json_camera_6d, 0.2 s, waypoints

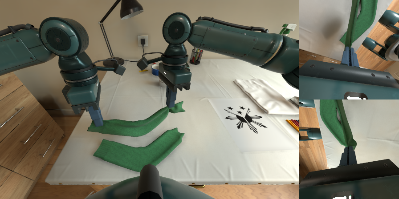R 68 11 386, 2 84 55, -29 -52 80, 2. L -144 60 331, 4 84 54, 28 51 -81, 3. Base. Head 0 41. Camera 1157, 0 -75 -66
{"right": {"position": [0.068, 0.011, 0.386], "rotation": [-0.957, 0.177, -0.228, -0.288, -0.521, 0.804], "gripper": 0.002}, "left": {"position": [-0.144, 0.060, 0.331], "rotation": [0.958, -0.189, 0.216, 0.284, 0.511, -0.812], "gripper": 0.003}, "base": [0.000, 0.000, 0.000], "head": [0.000, 0.721]}

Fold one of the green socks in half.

{"right": {"position": [0.077, 0.042, 0.348], "rotation": [-0.965, 0.159, -0.209, -0.260, -0.471, 0.843], "gripper": 0.000}, "left": {"position": [-0.135, 0.087, 0.295], "rotation": [0.965, -0.172, 0.197, 0.256, 0.461, -0.850], "gripper": 0.000}, "base": [0.000, 0.000, 0.000], "head": [-0.001, 0.721]}
